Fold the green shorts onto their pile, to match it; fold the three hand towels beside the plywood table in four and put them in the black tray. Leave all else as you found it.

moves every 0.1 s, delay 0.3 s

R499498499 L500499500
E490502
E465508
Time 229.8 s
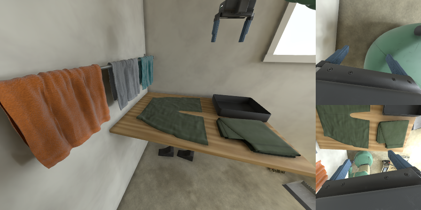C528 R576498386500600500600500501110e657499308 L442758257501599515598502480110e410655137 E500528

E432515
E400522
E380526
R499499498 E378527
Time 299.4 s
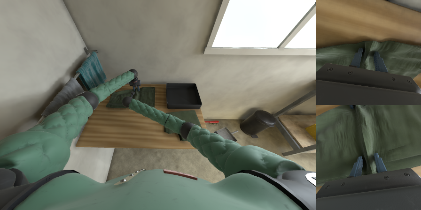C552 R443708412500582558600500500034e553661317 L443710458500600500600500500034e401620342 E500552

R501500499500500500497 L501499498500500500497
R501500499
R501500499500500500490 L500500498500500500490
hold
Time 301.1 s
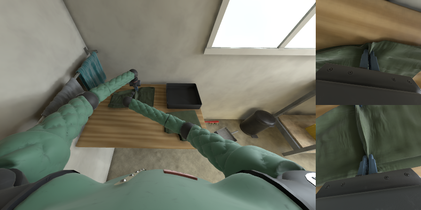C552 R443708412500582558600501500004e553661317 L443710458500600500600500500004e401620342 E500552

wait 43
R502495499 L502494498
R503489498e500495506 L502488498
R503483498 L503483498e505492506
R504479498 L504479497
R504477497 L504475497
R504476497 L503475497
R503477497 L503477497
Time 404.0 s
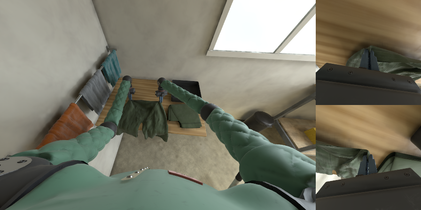C552 R509716423497597475591513540004e581635334 L429716430499597474600499492004e422662317 E506552

B521500499
B520500499
B519500500
B517500500
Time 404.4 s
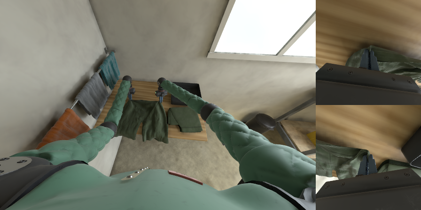C552 R509716423497597475591513540004e581635334 L429716430499597474600499492004e422662316 E506552

B516500500
B515500500
B513500500
B511500500
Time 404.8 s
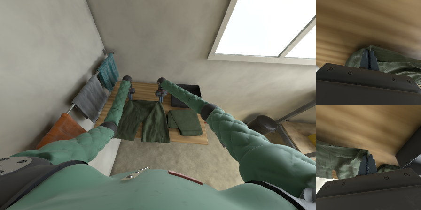C552 R509716423497597475591513540004e581635333 L429716430499597474600499492004e422662315 E506552

B509500500
B508500500
B506500500
B504500500
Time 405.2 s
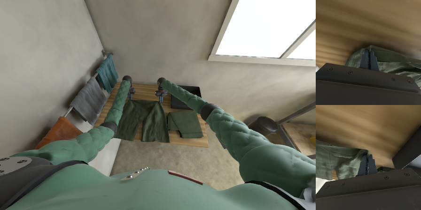C552 R509716423497597475591513540004e581635333 L429716430499597474600499492004e422662316 E506552

hold
hold
hold
R501498498500500500500 L501498498
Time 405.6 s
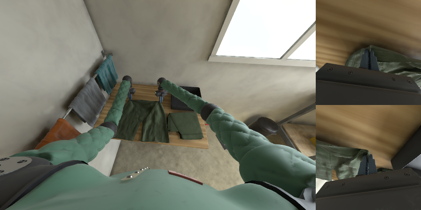C552 R509716423497597475591513540004e581635334 L429716430499597474600499492004e422662316 E506552

L501498499500500500500
hold
hold
hold
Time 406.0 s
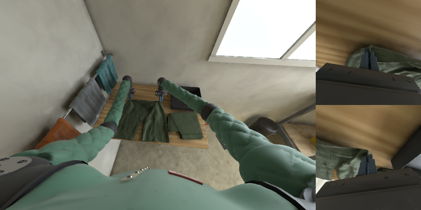C552 R509715424497597475591513540004e581635334 L429716430499597474600499492004e422662317 E506552

hold
R503508500499501499500 L501507501499500501500
R503517504498503498500 L501515504
R503520505497504498500 L501518506498500502500
R503517505497503498500 L500516506498500502500
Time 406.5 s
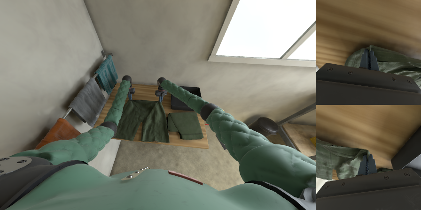C552 R509715424497597475591513540004e580635334 L429716430499597474600499492004e422662317 E506552

R504513504498503498500 L500511505498500501500
R503508503498503499510 L500507503498500501508
R504504502499502499508 L500503502
R504502501500501499519 L500501502499501501520
